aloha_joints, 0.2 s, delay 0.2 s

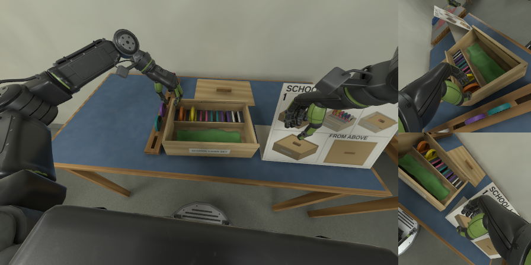R joints 98 68 -69 133 92 -95 53, 344 -231 227, -21 -5 -98, 95 20 -22, 34, tips 15 23 124, 21 71 125, 4 71 125, -13 72 122, -28 74 109. L joints 85 47 -76 86 114 -76 -50, 501 169 155, 0 1 -100, -4 100 1, 23, tips 15 -28 124, 24 -66 126, 7 -66 125, -10 -40 66, -21 -39 59. Torso joints 357. Base. Camera 95 8 516, 59 6 -81, 11 -99 0
[1.491, 0.815, -1.329, 1.499, 1.986, -1.325, -0.875, 0.24, 0.015, -0.028, 0.124, 0.024, -0.066, 0.126, 0.007, -0.066, 0.125, -0.010, -0.040, 0.066, -0.021, -0.039, 0.059, 1.714, 1.194, -1.199, 2.327, 1.609, -1.650, 0.920, 0.35, 0.015, 0.023, 0.124, 0.021, 0.071, 0.125, 0.004, 0.071, 0.125, -0.013, 0.072, 0.122, -0.028, 0.074, 0.109, 0.357, 0.000, 0.000, 0.000]

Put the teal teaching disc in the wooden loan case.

[1.424, 0.994, -1.281, 1.561, 2.043, -1.389, -0.999, 0.28, 0.015, -0.026, 0.124, 0.024, -0.067, 0.126, 0.007, -0.068, 0.125, -0.010, -0.040, 0.066, -0.022, -0.039, 0.059, 1.713, 1.193, -1.201, 2.325, 1.606, -1.650, 0.918, 0.35, 0.015, 0.022, 0.124, 0.021, 0.070, 0.125, 0.004, 0.071, 0.125, -0.013, 0.072, 0.122, -0.028, 0.074, 0.109, 0.357, 0.000, 0.000, 0.000]
